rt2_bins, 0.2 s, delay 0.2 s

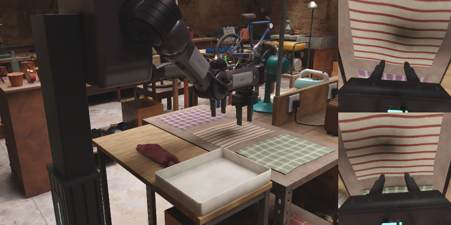R 609 -65 77, 3 -1 -100, 100 -1 3, 52. L 609 89 76, 4 0 -100, -100 1 -4, 51. Base. Camera -385 -901 526, 56 77 -30, 80 -59 -3

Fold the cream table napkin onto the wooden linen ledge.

0 128 128 121 128 128 128 134 128 127 121 128 128 128 137 128 128 128
